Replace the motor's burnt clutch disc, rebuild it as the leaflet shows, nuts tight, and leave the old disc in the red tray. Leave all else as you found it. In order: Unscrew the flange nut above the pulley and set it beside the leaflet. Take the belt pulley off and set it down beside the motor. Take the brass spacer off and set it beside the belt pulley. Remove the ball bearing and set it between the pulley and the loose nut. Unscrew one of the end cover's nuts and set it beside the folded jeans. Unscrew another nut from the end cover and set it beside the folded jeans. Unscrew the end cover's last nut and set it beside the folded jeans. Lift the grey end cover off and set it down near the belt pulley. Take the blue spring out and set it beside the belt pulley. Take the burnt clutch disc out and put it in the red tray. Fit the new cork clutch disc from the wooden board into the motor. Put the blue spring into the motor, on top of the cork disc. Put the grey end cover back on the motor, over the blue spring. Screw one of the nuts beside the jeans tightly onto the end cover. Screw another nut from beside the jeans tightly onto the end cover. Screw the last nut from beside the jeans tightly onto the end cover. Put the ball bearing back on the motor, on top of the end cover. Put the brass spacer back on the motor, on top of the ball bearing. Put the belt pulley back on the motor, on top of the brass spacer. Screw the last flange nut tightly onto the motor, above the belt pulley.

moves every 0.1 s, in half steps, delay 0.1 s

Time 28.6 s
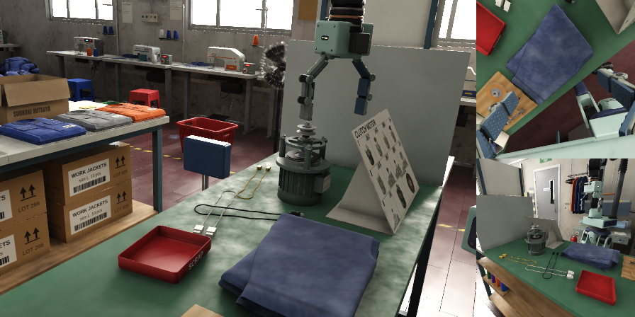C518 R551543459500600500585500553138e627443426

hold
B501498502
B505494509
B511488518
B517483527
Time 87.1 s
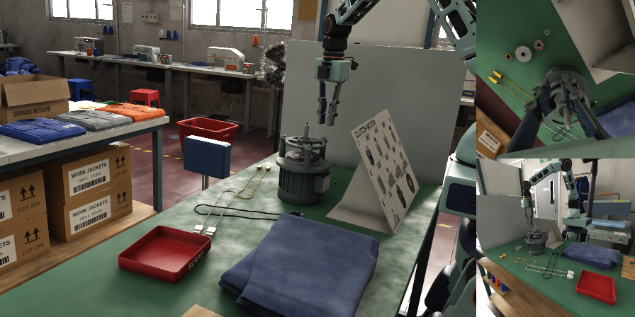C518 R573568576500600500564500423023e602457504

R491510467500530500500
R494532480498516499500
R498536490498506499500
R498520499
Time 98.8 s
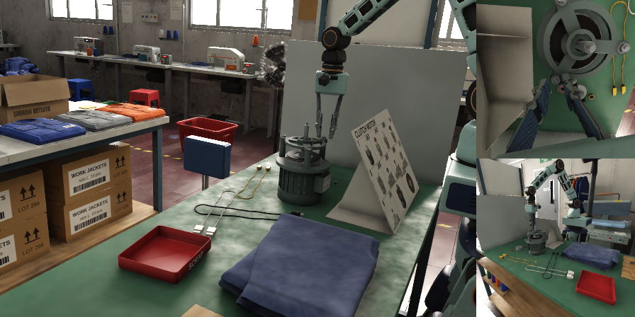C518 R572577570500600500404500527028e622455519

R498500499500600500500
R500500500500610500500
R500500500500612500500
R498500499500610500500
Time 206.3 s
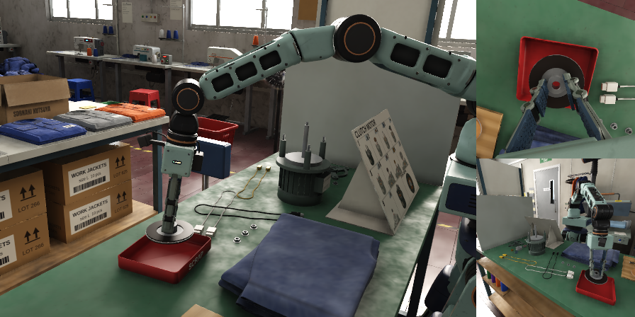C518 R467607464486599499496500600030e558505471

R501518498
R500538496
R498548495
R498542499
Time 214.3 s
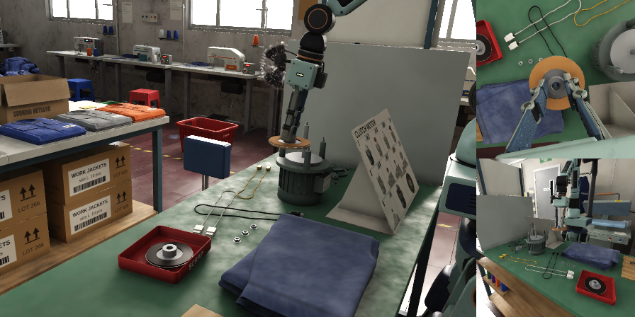C518 R537564515484598506543501590030e616446482

R537466598503520499500
R539468599503520499500
R538470601500520500500
R540476601500520500500
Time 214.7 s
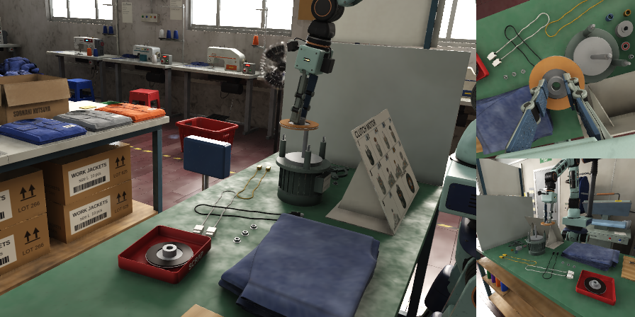C518 R546557537486599509556500583030e620445486

R539482603500520500500
R537490598503518499500e481508522
R528514571503514499500
R515532538502508501500
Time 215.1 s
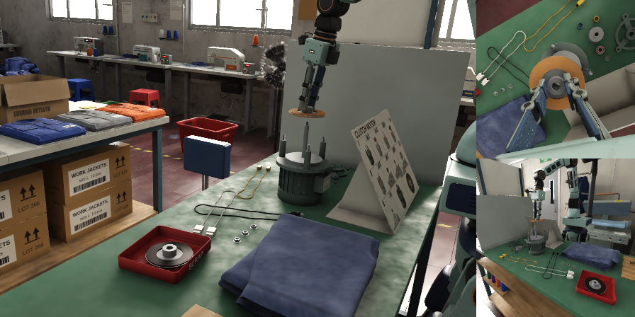C518 R554554558487599511567500575030e618446491

R506526514
hold
hold
hold
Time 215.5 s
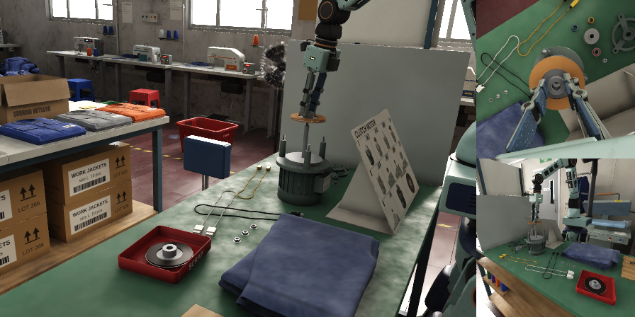C518 R556558561487598512568500573030e615448494

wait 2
R500502500
R499506502
R499508502
R500510500
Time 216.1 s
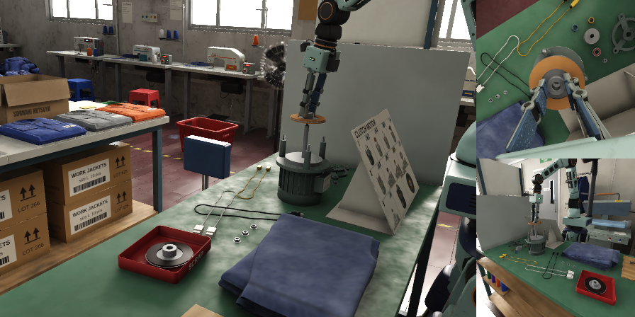C518 R556559561487598512568500573030e615448494

R501510498
R500510500
R500508500
R500510500
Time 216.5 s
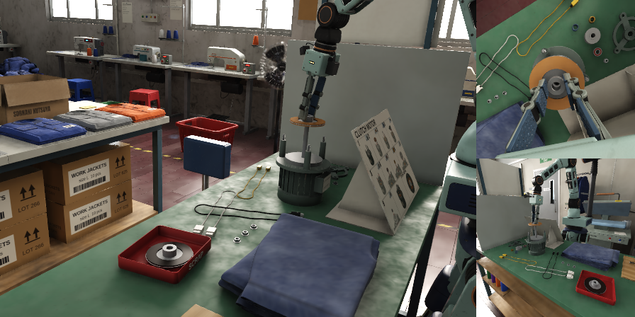C518 R555561561487598512568500573030e614448494

R500510500
R500510500
R500506500
hold
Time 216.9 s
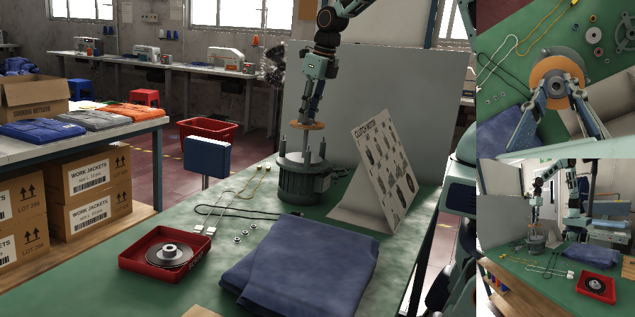C518 R555564561487598512568500573030e613449495

hold
R502522501
R500544500
R500558500
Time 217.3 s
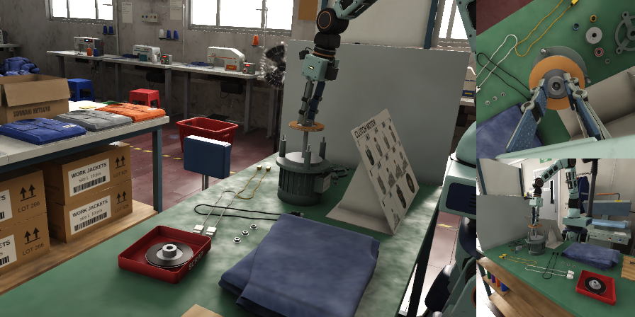C518 R556566561487598512568500573030e612449496

R500558500
R500556500500500500500
R501558498
R501550498
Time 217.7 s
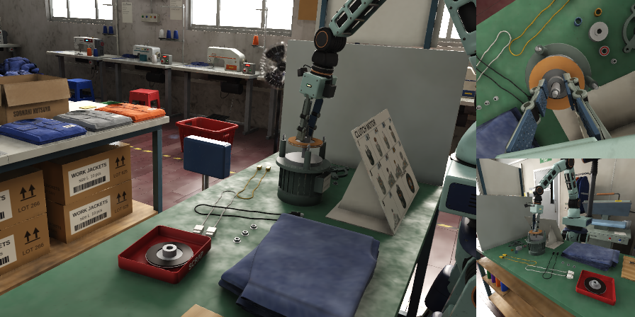C518 R555579561487598512568500573030e606453500

R498538499
R500524500
R501514498
R501506498
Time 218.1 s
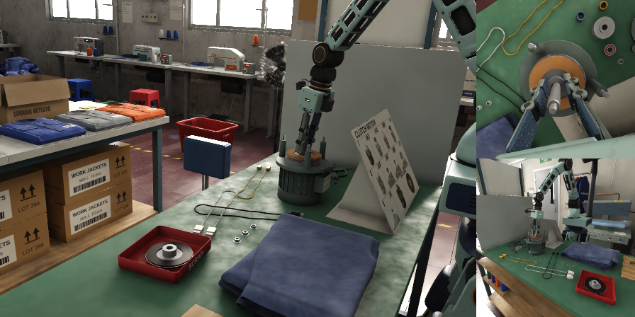C518 R555588561487598512568500573030e602456503

hold
hold
R500500500500500500516
hold
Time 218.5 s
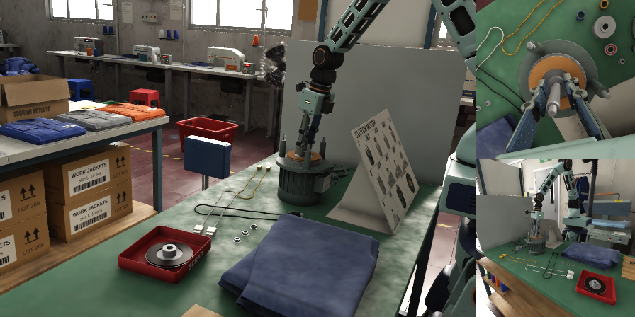C518 R556589561487598512568500573030e602457504

hold
hold
hold
hold
R500484500
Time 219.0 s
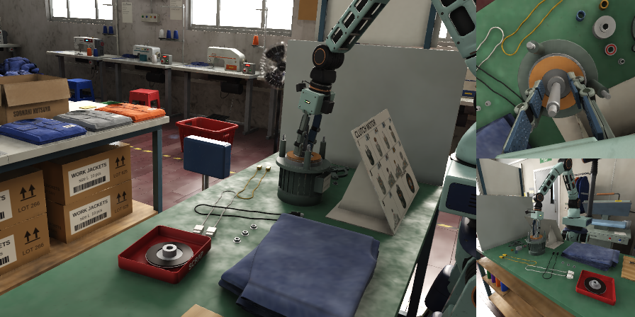C518 R556589561487598512568500573046e602457504

R500456500
R500428500
R502412501
R499402502
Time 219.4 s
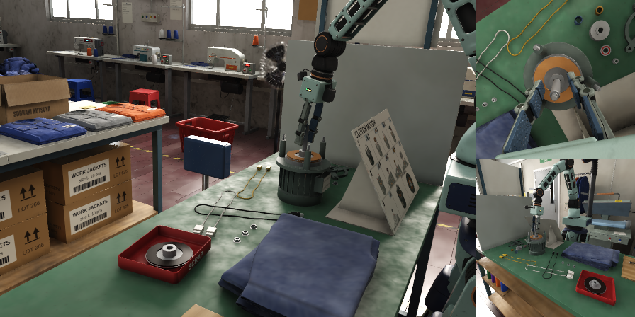C518 R556578561487598512568500573046e606453500

R501400503499498497500
R496420522495494496490
R487452558495490493500
R483484587493490492500
